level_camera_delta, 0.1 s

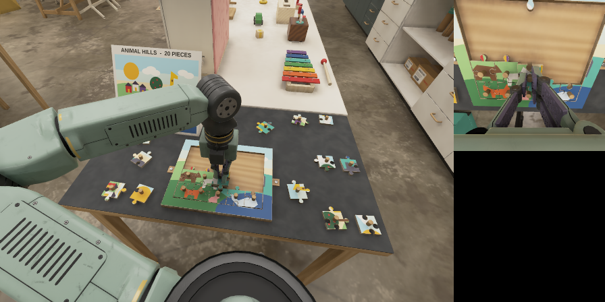R -17 481 336, 0 100 0, 99 0 -12, 8. Base. Camera 529, 0 75 66, 100 0 0

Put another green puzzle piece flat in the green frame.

R500502500500500500492 B500500500
